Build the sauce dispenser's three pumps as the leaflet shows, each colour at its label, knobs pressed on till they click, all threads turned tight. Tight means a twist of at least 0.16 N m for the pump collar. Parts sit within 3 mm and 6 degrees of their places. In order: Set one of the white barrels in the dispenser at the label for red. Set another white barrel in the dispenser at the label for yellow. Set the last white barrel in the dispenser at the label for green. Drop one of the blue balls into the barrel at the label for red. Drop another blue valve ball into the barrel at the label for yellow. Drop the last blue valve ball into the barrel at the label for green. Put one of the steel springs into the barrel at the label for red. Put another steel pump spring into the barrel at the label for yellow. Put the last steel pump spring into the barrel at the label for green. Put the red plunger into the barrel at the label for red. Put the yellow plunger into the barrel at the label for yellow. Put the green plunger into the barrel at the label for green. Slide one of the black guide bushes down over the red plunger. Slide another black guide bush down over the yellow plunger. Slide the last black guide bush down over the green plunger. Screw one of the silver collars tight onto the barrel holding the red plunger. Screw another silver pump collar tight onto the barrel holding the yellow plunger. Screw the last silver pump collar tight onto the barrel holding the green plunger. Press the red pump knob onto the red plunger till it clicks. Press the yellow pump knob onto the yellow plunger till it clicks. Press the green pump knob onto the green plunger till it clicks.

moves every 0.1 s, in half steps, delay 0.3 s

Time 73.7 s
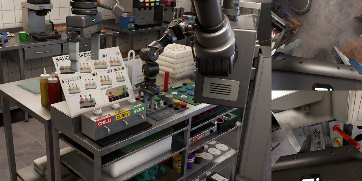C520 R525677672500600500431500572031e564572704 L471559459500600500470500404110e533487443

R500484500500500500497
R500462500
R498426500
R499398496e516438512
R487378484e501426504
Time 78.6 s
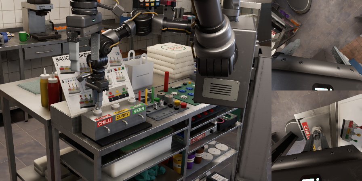C520 R461650604500600500431500572022e509555635 L471559459500600500470500404110e533487443

hold
hold
hold
R500500500500500500511
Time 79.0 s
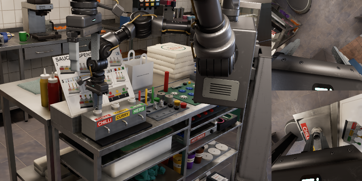C520 R461653604500600500431500572022e509558634 L471559459500600500470500404110e533487443

hold
hold
hold
R503490503
R508476508
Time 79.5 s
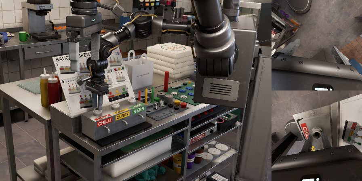C520 R461653604500600500431500572033e509558634 L471559459500600500470500404110e533487443

R526466529
R554472557
R581480586500500500503
R596486603e555474635
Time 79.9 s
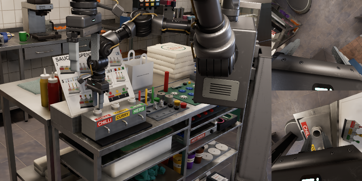C520 R462650605500600500431500572033e509557636 L471559459500600500470500404110e533487443

R604490613e567476636
R606498611e575484628
R605502609e582486618
R598504601e585492606
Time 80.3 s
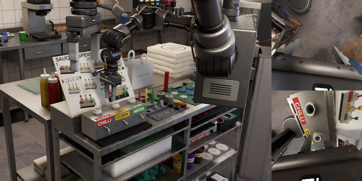C520 R478646622499600500431499572036e516551656 L471559459500600500470500404110e533487443

R596498601
R596492601500500498503
R604490611
R616490622
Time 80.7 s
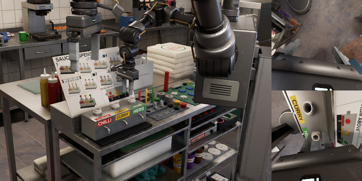C520 R497646642499600500431499572036e532548680 L471559459500600500470500404110e533487443

R614506620e642508583
R601530606e626524563
R578560582e600546546
R561582563e575566531
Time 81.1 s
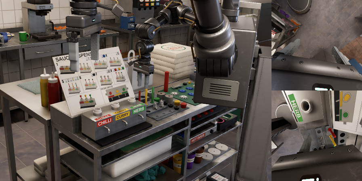C520 R518644664499600500431499572039e555548699 L471559459500600500470500404110e533487443

R537590542500500498503e537560516
R519586523
R504568507
R500546498
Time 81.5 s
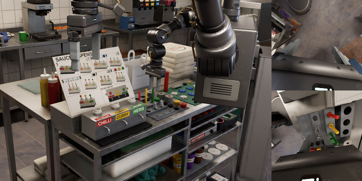C520 R533657680500600500431500572039e576556709 L471559459500600500471500404110e533487443

R500524498
R500510498
hold
R500500500
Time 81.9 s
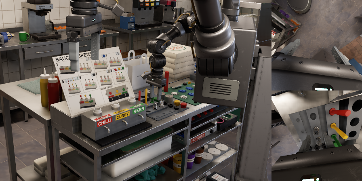C520 R535669682500600500431500572042e576563709 L471559459500600500470500404110e533487443

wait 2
R500510500
R502522500
R502530500
R500530500
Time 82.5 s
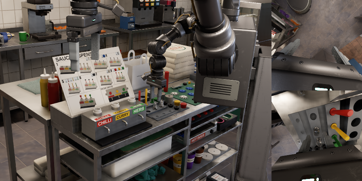C520 R535670682500600500431500572042e576564709 L471559459500600500470500404110e533487443

R500524500e500524498
R500518498e504524499
hold
hold
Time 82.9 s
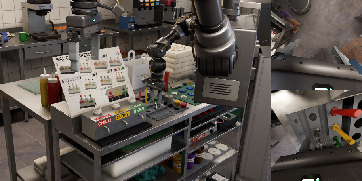C520 R535675682500600500431500572042e575567708 L471559459500600500470500404110e533487443

hold
R500500500500500502478
hold
hold
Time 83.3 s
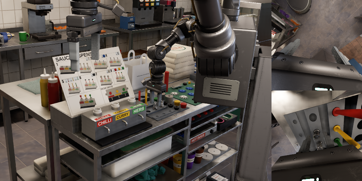C520 R535677681500600500431500572042e575570708 L471559459500600500470500404110e533487443

hold
hold
R500498500500500500497
hold
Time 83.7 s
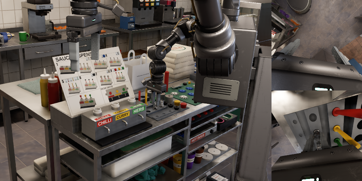C520 R535677681499600500431500572022e576570708 L471559459500600500470500404110e533487443

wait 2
R500484500
R500462500
R500426500
R499398496
R487380484
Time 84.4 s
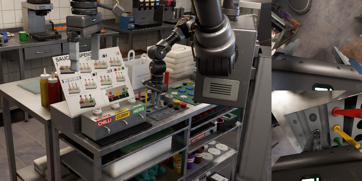C520 R535676681500600500431500572022e576570709 L471559459500600500470500404110e533487443

R473378468e479434493
R452394447500500498500
R432416427
R417448411e387446451
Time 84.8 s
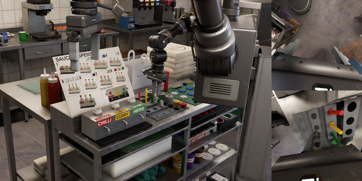C520 R534658681499600500431499572022e580561710 L471559460500600500470500404110e533487443

R410468405e379452439
R404478397e375462425
R403484393
R404484391
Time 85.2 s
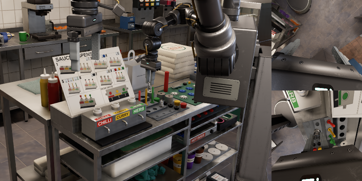C520 R523642668499600500431500572022e565550705 L471559459500600500470500404110e533487443

R403482393
R409480401
R418482409e425478405
R432486425e443470415
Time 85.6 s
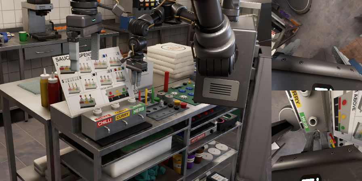C520 R504638648500600500431500572022e541545689 L471559459500600500470500404110e533487443

R448490444e459476432
R468494465
R481496479
hold
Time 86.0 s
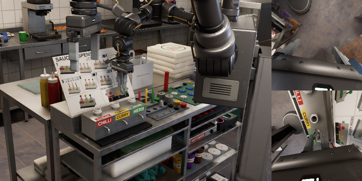C520 R487634630500600500431500572022e526541670 L471559459500600500470500404110e533487443

R496498499
hold
hold
hold
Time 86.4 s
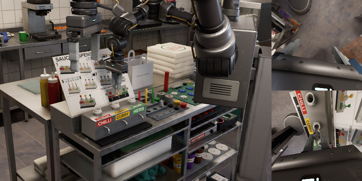C520 R482634624500600500431500572022e522540664 L471559459500600500470500404110e533487443

hold
hold
R500512500
R499526498
R499538496
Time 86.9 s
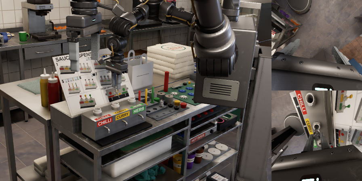C520 R482633624500600500431500572022e522540664 L471559459500600500470500404110e533487443

R497542497
R499540498
R498536500
R500524500
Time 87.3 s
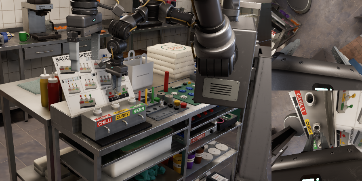C520 R482638624500600500431500572022e521543663 L471559459500600500470500404110e533487443

R502516500
R502508500
hold
R500500500
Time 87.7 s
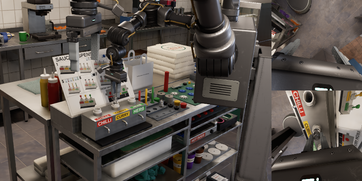C520 R482645624500600500431500572022e520548663 L471559459500600500470500404110e533487443

hold
hold
R500510500
R500522500
R500530500
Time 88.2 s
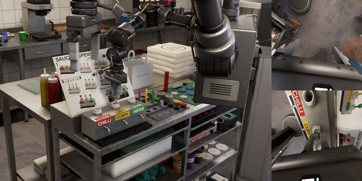C520 R482646624500600500431500572022e520549663 L471559459500600500470500404110e533487443

R500530500
R500524500
R502518500
hold
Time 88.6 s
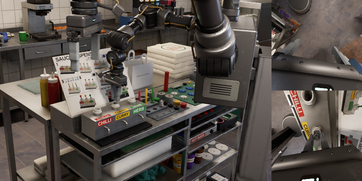C520 R482650623500600500431500572022e519551662 L471559459500600500470500404110e533487443

hold
hold
R500500500500500500511
hold
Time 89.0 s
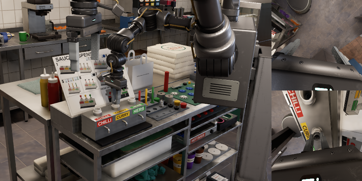C520 R482653623500600500431500572022e519554662 L471559459500600500470500404110e533487443

hold
hold
R500496500
R500482502
R505466505
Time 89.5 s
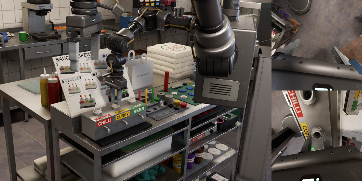C520 R482653623500600500431500572033e519554662 L471559459500600500470500404110e533487443

R525452525
R547452549
R570474575
R586506592500500500503e570490592
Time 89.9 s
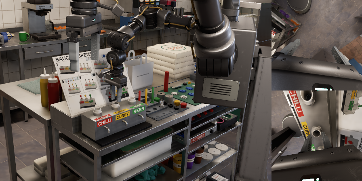C520 R482649624500600500431500572033e519552663 L471559459500600500470500404110e533487443

R596528603
R595536604
R591540599
R590544595
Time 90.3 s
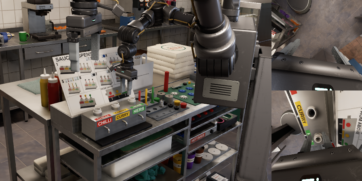C520 R496645639499600500431499572036e530547677 L471559459500600500470500404110e533487443

R590538595
R591532597500500500503e618536573
R597528605
R604532611500500498504
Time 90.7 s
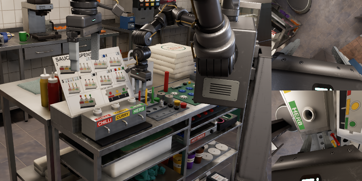C520 R514653658499600500431500572036e547551694 L471559459500600500470500404110e533487443

R598538601e631536545
R580546584
R561544563
R540536545
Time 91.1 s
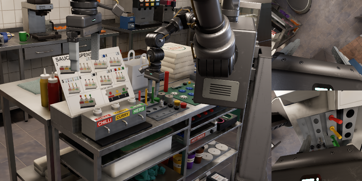C520 R533659679500600500431500572040e572558708 L471559460500600500470500404110e533487443

R521528524
R508522510
R501512502
hold
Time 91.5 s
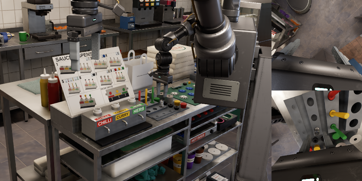C520 R545668691500600500431500572040e589564712 L471559459500600500470500404110e533487443

hold
hold
hold
R499510498
R500522498
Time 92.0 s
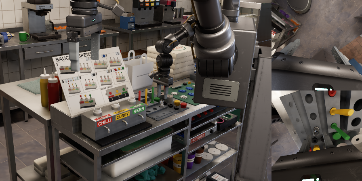C520 R545670691500600500431500572040e590565712 L471559459500600500470500404110e533487443

R502530500
R502530500
R500524500
R500518498
R500508500
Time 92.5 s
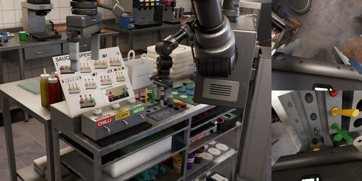C520 R545673691500600500431500572040e589567712 L471559459500600500470500404110e533487443

hold
hold
R502500500500500500480
hold
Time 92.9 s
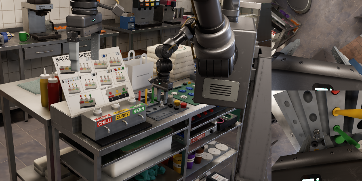C520 R545677691500600500431500572040e587568711 L471559459500600500470500404110e533487443

R500500500
hold
R500500500500500500497
hold
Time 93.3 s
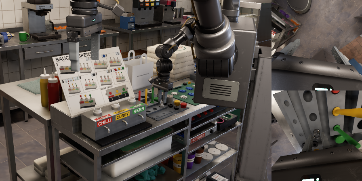C520 R545677691500600500431500572022e588568711 L471559459500600500470500404110e533487443

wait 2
R499482498
R496462493
R478438474
R458426452
R437420432500500500500e435462490
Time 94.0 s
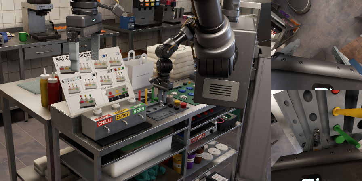C520 R545676691500600500431500572022e588568711 L471559459500600500470500404110e533487443

R427426422e414458480
R416430409e392460469
R410432399e379460455
R407432396e379456447
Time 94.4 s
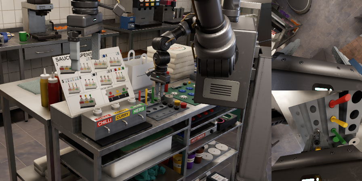C520 R538663683500600500431500572022e583563711 L471559460500600500471500404110e533487443

R413434402e391456442
R418434407e401456436
R426436415e412442430
R439446431e433438438
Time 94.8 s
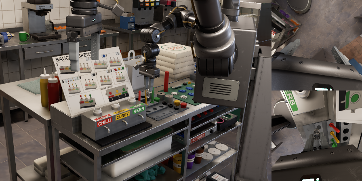C520 R521649665500600500431500572022e560554703 L471559459500600500471500404110e533487443

R455460449
R471474466
R482484481
R492494492
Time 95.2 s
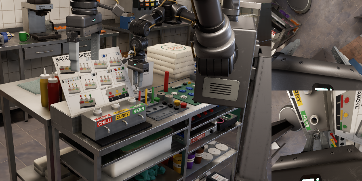C520 R507637648500600500431500572022e543544690 L471559459500600500470500404110e533487443

hold
hold
hold
hold
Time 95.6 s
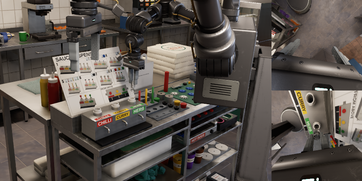C520 R502634643500600500431500572022e539541685 L471559459500600500470500404110e533487443

hold
hold
R498512500
R496524499
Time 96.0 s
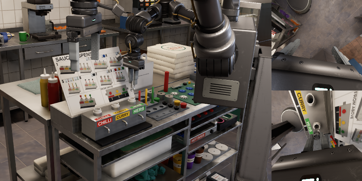C520 R502634643500600500431500572022e539541685 L471559459500600500470500404110e533487443

R497536497500500502500
R497540497
R498540500
R498536500
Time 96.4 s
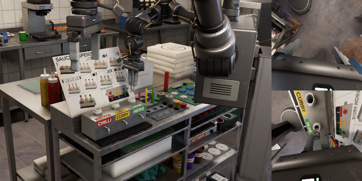C520 R502637643500600500431500572022e538542685 L471559459500600500470500404110e533487443

R500526500
R502518500
hold
R500502500
